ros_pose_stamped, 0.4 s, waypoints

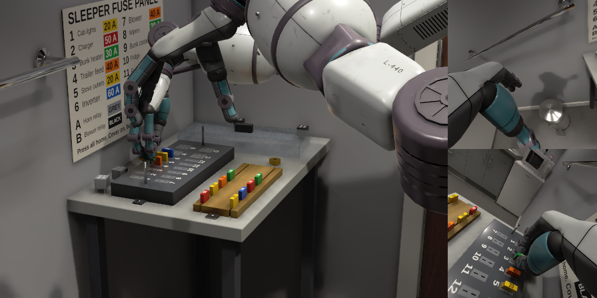R 780 -435 896, 4 11 -99, 40 91 12, 3, tips 22 48 152, 33 71 154, 9 71 154. L 681 4 1101, 0 0 -100, -100 0 0, 119, tips 21 13 152, 30 -130 154, 6 -130 154. Base. Camera 625 1117 1408, 0 -95 -31, -100 1 -1
right_pose: {position: {x: 0.7802, y: -0.4351, z: 0.8957}, orientation: {x: 0.208, y: 0.976, z: 0.059, w: 0.010}}
right_gripper: {position: 0.0027}
right_thumb: {thumb_x: 0.0217, thumb_y: 0.0481, thumb_z: 0.1522}
right_index: {index_x: 0.0332, index_y: 0.0708, index_z: 0.1542}
right_middle: {middle_x: 0.0092, middle_y: 0.0715, middle_z: 0.1536}
left_pose: {position: {x: 0.6808, y: 0.0043, z: 1.1007}, orientation: {x: -0.707, y: 0.707, z: 0.000, w: 0.000}}
left_gripper: {position: 0.1190}
left_thumb: {thumb_x: 0.0213, thumb_y: 0.0135, thumb_z: 0.1519}
left_index: {index_x: 0.0300, index_y: -0.1296, index_z: 0.1536}
left_middle: {middle_x: 0.0058, middle_y: -0.1301, middle_z: 0.1545}
base: {forward: 0.0000, left: 0.0000, turn_left: 0.000}

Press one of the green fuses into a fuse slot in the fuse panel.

right_pose: {position: {x: 0.7801, y: -0.4344, z: 0.8919}, orientation: {x: 0.214, y: 0.975, z: 0.055, w: 0.013}}
right_gripper: {position: 0.0000}
right_thumb: {thumb_x: 0.0238, thumb_y: 0.0684, thumb_z: 0.1440}
right_index: {index_x: 0.0313, index_y: 0.0595, index_z: 0.1501}
right_middle: {middle_x: 0.0083, middle_y: 0.0623, middle_z: 0.1494}
left_pose: {position: {x: 0.6812, y: 0.0045, z: 1.1001}, orientation: {x: -0.707, y: 0.707, z: 0.000, w: 0.000}}
base: {forward: 0.0001, left: -0.0001, turn_left: -0.001}
